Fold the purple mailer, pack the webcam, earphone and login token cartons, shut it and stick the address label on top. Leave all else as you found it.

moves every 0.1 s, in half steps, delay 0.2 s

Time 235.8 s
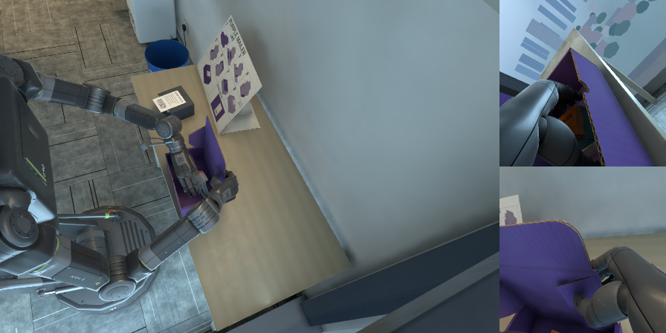C559 R506728370473561574594500535003t515541621i520559624m504559624r487560622l473560609e439736288 L477765380527596489469519593096t515512623i521395624m503395625r487394622l472396603e390727439

Rt503524488i500483493m501491497r500495498
Rt503526487i499482492l500498500
Rt503525488i499483493
Rt503524489i500484493
Rt503522490i501484494l501498499
Rt502520491i499486494m500493497
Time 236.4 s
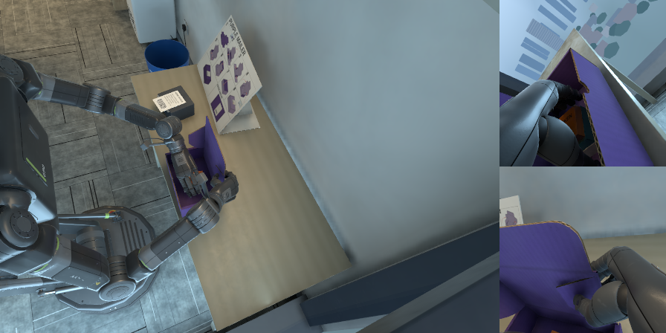C559 R506728370473561574594500535002t514541622i520557624m505558624r487558622l472558609e439736288 L478765380527596489469519593096t515513623i521395624m503395625r487394622l472396603e390727439

R500504504t502519492i498487495
R499506503t501514495i499491497m500495498r501497499l500499500
Rt500505498i500497499m500498499r500499500
Rt500500499i501500500m500501500r500501500l500501500
R499506503497500502500t500499500i501501500m500501500r500501500
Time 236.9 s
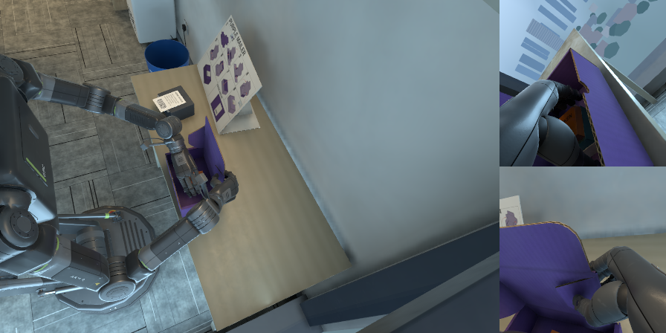C559 R506728370473561574594500535003t515540622i521557625m505558624r488558622l472558609e438736287 L477765380527596489469519593096t515512623i521395624m503395625r487394622l472396603e390727439

R497506502
R496504498i500501500m500501500r500501500l500501500
R496504498t500498500i500503500m500503500r500503500l500503500
R499502494497500499500t500490500i500510500m500510500r500512500l500509500
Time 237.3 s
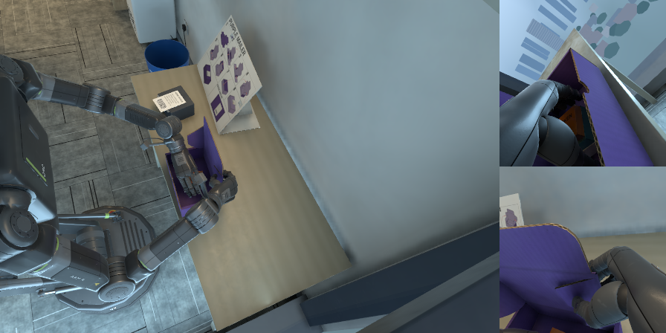C559 R505729369472562574594500535007t515537623i522559625m505560624r487560622l473559609e438736287 L477765380527596489469519593096t515512623i521395624m503395625r487394622l472396603e390727439

R499502491t500493501i500506500m500506500r500506499l499509500
R501500490494500499500t500487501i499508500m500508500r500508499l500511500
R501500490493500497500t501490501i499503500m499503500r500502500l500506500
R500500488493500497500t501485500i499509500m499508500r500507500l500508500
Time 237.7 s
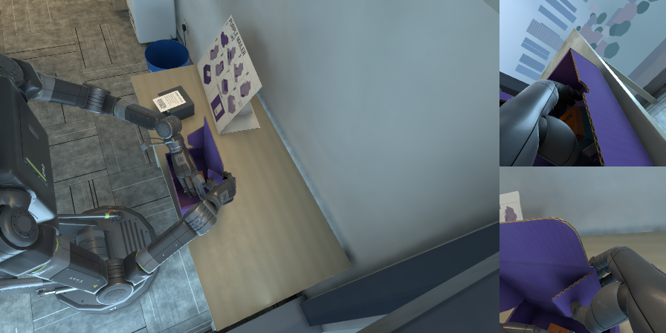C559 R504729367472563573594500535024t514529623i522567625m505568625r487568622l472568609e438737286 L477765380527596489469519593096t515512623i521395624m503395625r487394622l472396603e390727439

R500500488492500498500t501490500i500504500m500503500r500502500l500503500
R504496488489500497500t501488500i500507501m500506501r500507500l500507500
R507492489485500495500t500498500i500503500r500504500l500504500
R509490480481504488500i500504500m500504500r500505500l500505500
